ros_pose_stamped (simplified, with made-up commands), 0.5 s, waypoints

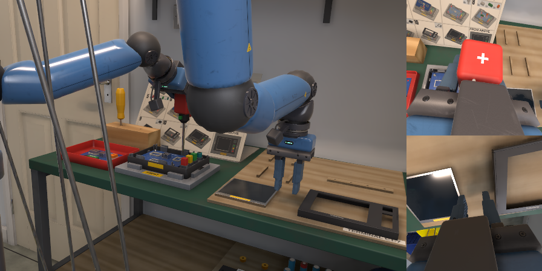R 478 -258 48, 0 0 -100, 0 -100 0, 30. L 538 42 209, 82 -6 -57, -7 -100 -1, 46. Base. Camera -306 -431 357, 87 43 -25, 46 -89 4
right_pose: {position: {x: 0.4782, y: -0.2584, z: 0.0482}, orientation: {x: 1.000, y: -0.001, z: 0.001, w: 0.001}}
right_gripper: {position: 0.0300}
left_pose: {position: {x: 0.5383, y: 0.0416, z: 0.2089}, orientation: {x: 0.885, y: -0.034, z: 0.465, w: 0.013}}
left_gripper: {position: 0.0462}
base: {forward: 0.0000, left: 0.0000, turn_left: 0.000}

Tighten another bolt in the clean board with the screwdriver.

right_pose: {position: {x: 0.4774, y: -0.2583, z: 0.0486}, orientation: {x: 1.000, y: -0.001, z: 0.002, w: 0.002}}
left_pose: {position: {x: 0.4856, y: 0.0409, z: 0.1972}, orientation: {x: 0.884, y: -0.034, z: 0.466, w: 0.013}}
left_gripper: {position: 0.0363}
base: {forward: -0.0001, left: 0.0000, turn_left: 0.000}
